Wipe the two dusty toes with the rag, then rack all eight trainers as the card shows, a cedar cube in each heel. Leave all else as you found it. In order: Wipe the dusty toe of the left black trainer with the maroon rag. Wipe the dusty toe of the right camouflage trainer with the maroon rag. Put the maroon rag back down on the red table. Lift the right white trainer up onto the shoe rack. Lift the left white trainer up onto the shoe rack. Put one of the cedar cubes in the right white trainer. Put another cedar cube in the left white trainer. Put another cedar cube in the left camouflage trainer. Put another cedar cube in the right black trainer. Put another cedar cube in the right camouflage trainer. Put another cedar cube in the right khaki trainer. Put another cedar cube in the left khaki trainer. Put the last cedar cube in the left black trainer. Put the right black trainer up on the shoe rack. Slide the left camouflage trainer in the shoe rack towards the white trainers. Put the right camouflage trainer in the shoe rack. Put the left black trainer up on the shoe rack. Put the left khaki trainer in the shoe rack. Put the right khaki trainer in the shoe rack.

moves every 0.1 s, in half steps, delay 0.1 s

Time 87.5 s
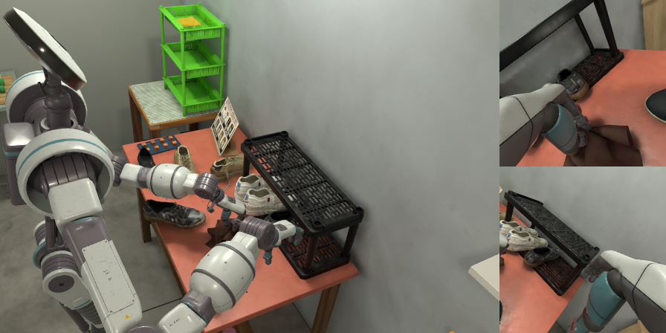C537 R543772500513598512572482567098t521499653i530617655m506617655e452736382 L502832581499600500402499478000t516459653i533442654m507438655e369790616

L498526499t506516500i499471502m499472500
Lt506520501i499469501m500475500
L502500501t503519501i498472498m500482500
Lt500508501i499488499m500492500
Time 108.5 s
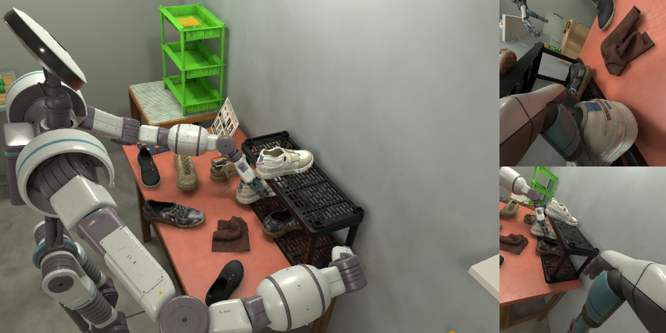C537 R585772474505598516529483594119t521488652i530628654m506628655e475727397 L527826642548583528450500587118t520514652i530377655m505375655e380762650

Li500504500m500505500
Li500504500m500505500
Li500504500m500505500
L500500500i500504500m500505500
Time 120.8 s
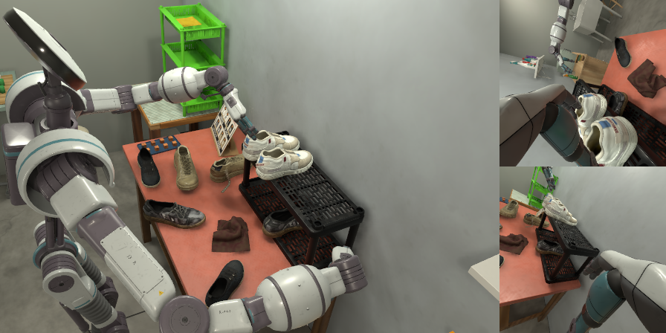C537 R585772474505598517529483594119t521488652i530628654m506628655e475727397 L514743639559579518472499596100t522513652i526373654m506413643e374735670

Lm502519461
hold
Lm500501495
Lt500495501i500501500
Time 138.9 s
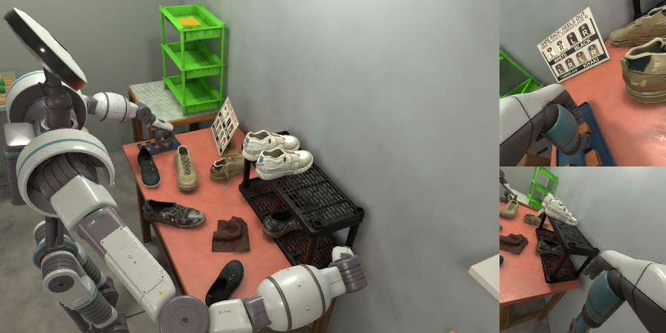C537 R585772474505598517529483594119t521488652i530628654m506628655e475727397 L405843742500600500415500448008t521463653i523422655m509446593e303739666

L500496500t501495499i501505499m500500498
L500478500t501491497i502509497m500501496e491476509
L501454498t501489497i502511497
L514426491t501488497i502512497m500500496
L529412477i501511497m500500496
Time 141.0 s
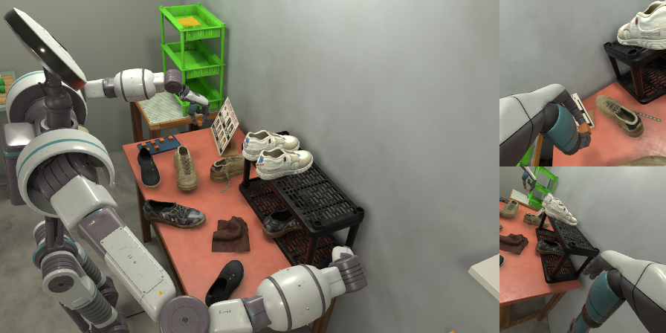C537 R585772474505599516529483594119t521488652i530628654m506628655e475727397 L457776701500600500412500452006t521461653i524424655m509445579e321733674

L574434442498502499500
L575434441500504500500
L576438439
L577438437500502500500
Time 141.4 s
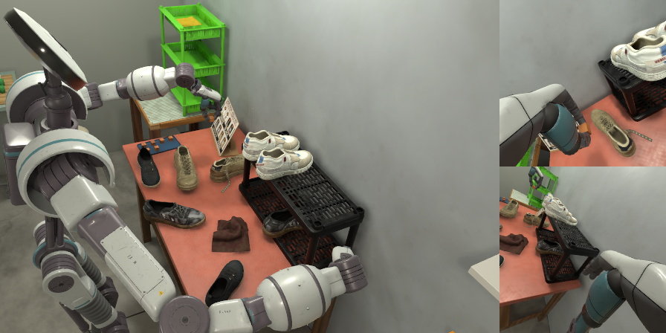C537 R585772474505599516529483594119t521488652i530628654m506628655e475727397 L472762689500600500411500454006t521461653i524424655m509445579e338737674

L577442437
L580442437500502500500
L580446437500502500500
L581450435500502500500e602488485
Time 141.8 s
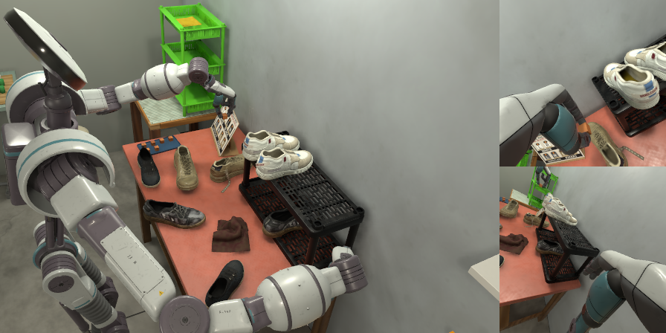C537 R585772474505599516529483594119t521488652i530628654m506628655e475727397 L488750676500600500411500455006t521461653i524424655m509445579e358738672

L582454434500502500500e601484479
L585458433500502500500
L588464430
L586474432500502500500
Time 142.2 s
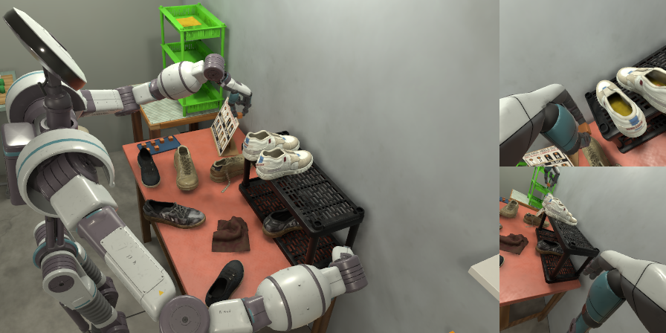C537 R585772474505598516529483594119t521488652i530628654m506628655e475727397 L505740663500600500410500456006t521461653i524424655m509445579e380735668

L584486432
L575498441501502498500
L554518455
L530526475
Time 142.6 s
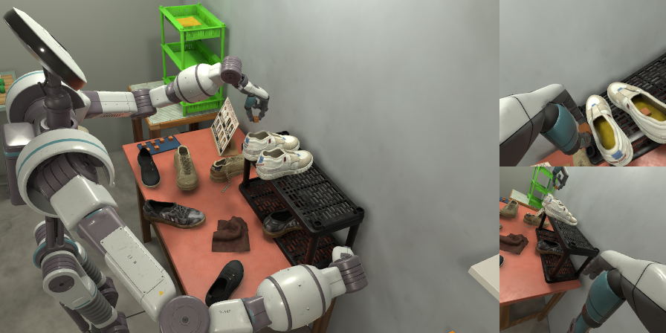C537 R585772474505599516529483594119t521488652i530628654m506628655e475727397 L522737649499600500410499457006t521461653i524424655m509445579e398734660

L513520489t503489497
hold
L500500500
hold
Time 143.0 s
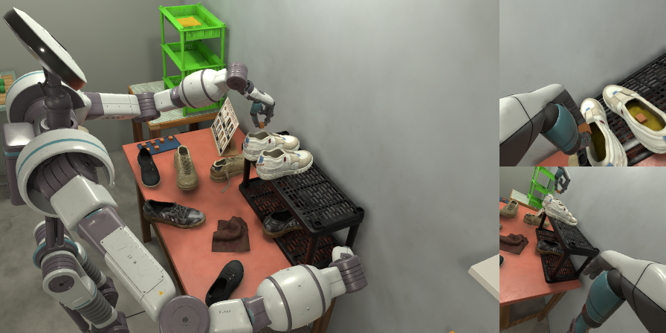C537 R585772474505598516529483594119t521488652i530628654m506628655e475727397 L526740646500600500410500457006t522461653i524424655m509445579e402735657

L500502500
hold
L500512500
L498534499
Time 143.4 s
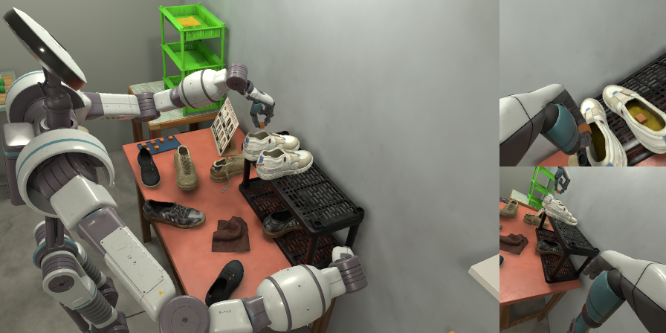C537 R585772474505598517529483594119t521488652i530628654m506628655e475727397 L526740645500600500410500457006t522461653i524424655m509445579e401735657

L498554496
L500562497500498500500e481526499
L501558498
L500548500
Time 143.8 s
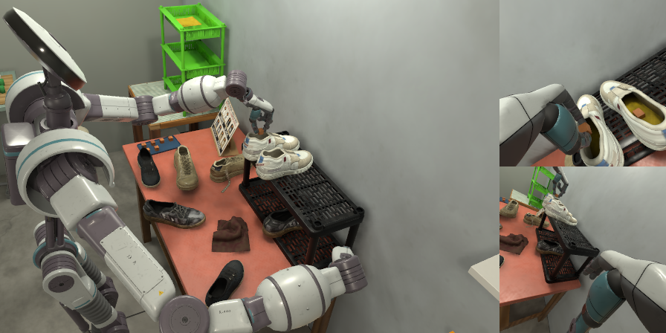C537 R585772474505598517529483594119t521488652i530628654m506628655e475727397 L526749645500600500410500457006t522461653i524424655m509445579e399740656

L500534500t500495499i501506499
L498526499t501500500i500501500
L500518500t500501500i500499500
L500508500
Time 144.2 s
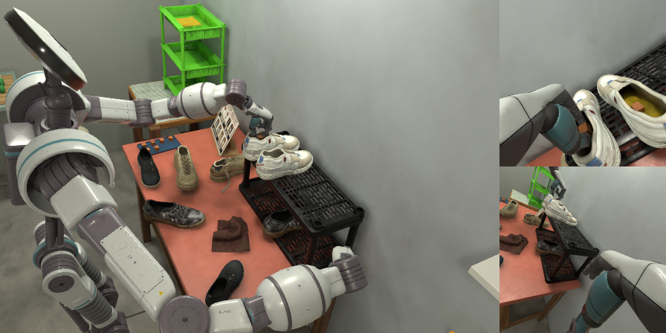C537 R585772474505598517529483594119t521488652i530628654m506628655e475727397 L526757645500600500410500457007t522462653i524423655m509445579e397743656

Lt500501500i500499500
Li500499500
Lt500504500i499496500
hold
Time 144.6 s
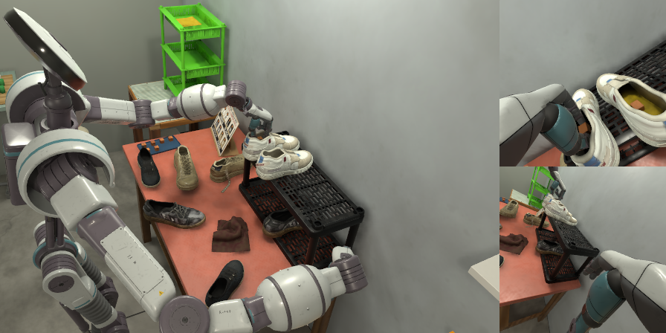C537 R585772474505598517529483594119t521488652i530628654m506628655e475727397 L526758645500600500410500457010t522463653i523421655m509445579e396743656

Lt500502500m500500502
Lm500501506
L500488500t499500500m500500507
L500466500m500503506
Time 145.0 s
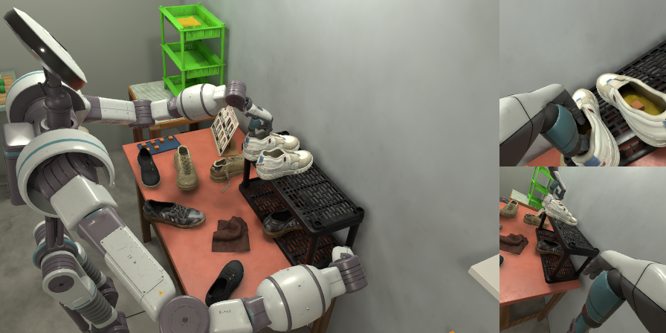C537 R585772474505598517529483594119t521488652i530628654m506628655e475727397 L526758645500600500410500457014t522466653i523418655m509445583e396743656

L497436500m500500507
L493410500m499500507
L474406498t500503500i500497499m499498505
L442418498500498500500t500504500i500496499m500500503e477470528
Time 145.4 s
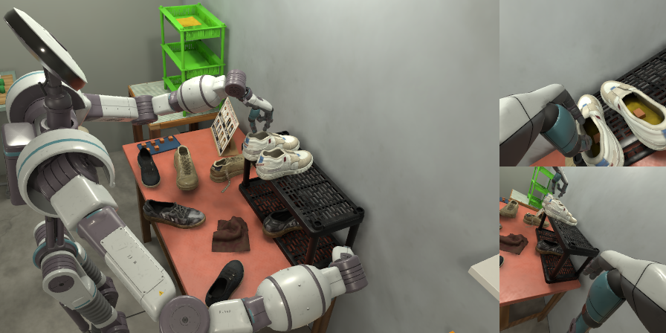C537 R585772474505598517529483594119t521488652i530628654m506628655e475727397 L525744645500600500410500457014t521466653i523418655m509446591e399739657

L410440502m500500501
L392456503
L385472506499498502500
L383484509
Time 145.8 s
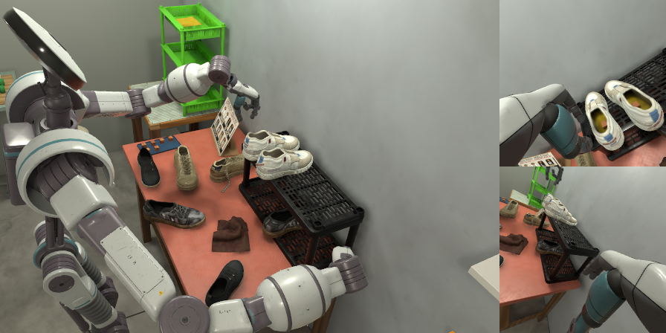C537 R585772474505598517529483594119t521488652i530628654m506628655e475727397 L510733645501600501410501456020t521470653i523414654m509446593e390735663

L383490512499496502500
L383500514
L384506517498498503500e389496531
L384512520498498503500e381490528
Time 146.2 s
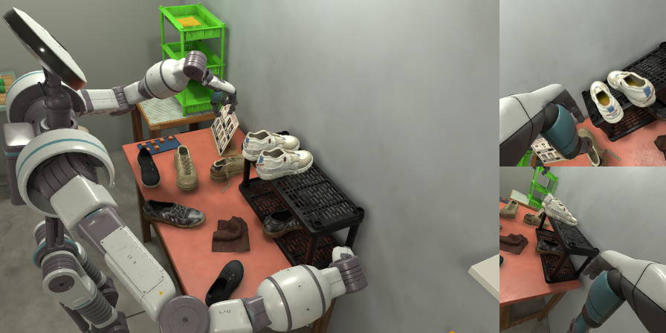C537 R585772474505598517529483594119t521488652i530628654m506628655e475727397 L487731647501600501411502454020t521470653i523414654m508446593e371737670

L385518526499496502500e372486523
L387526530
L391532532499498502500
L397534534499498502500
